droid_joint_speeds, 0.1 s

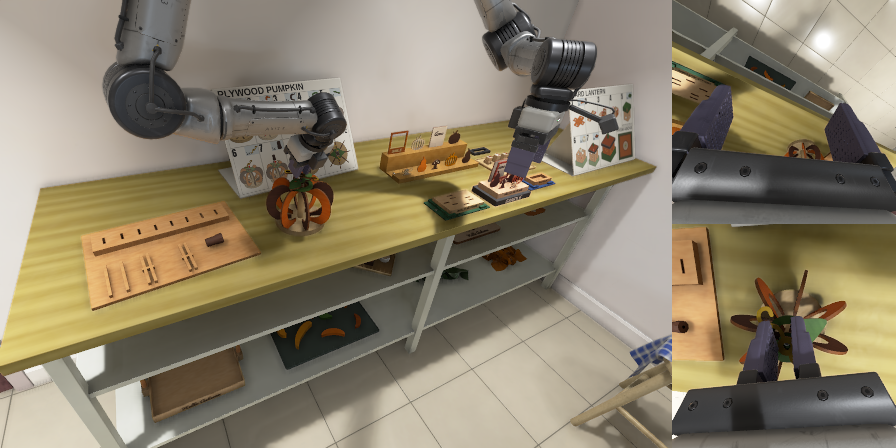R joints -3 27 -79 111 32 -88 79, -1 -62 156, -49 2 -87, 2 100 1, 17. L joints 26 34 -53 109 40 -93 -119, 413 164 280, 5 -4 -100, 12 -99 4, 94. Torso joints 664. Base. Camera 612 -541 555, -57 58 -59, 67 74 7

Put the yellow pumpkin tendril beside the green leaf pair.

[0.00, -0.01, 0.00, -0.05, -0.01, 0.03, -0.02, 0.87, 0.00, 0.00, 0.00, 0.00, 0.00, 0.00, 0.00, 0.00, 0.000, 0.000, 0.000, 0.00]
